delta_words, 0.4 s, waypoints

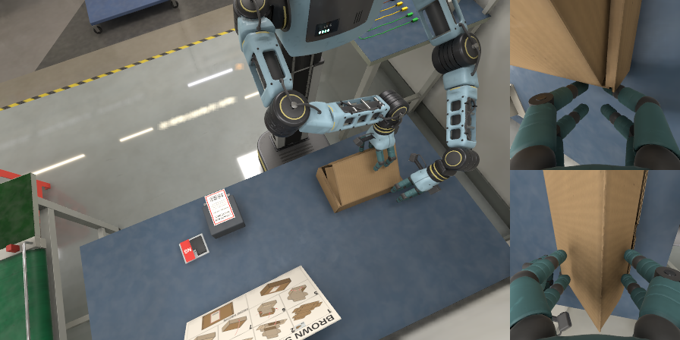R 340 855 407, 7 98 -21, -34 22 91, 70, tips 19 -43 131, 19 43 131, -19 44 131, -19 -42 131. L 441 946 303, -44 88 -17, 83 47 31, 16, tips 19 16 131, 19 -16 131, -19 -16 131, -19 16 131. Base. Camera 1811, -6 92 40, 100 7 0

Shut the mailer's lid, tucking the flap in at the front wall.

R left 1 down 34 away 1 tipnear 5 tipright 2 close 3t500500499i500497500m500497500r500500500 L right 0 tipaway 0 close 1t500500500i500500500m500500500r500499500
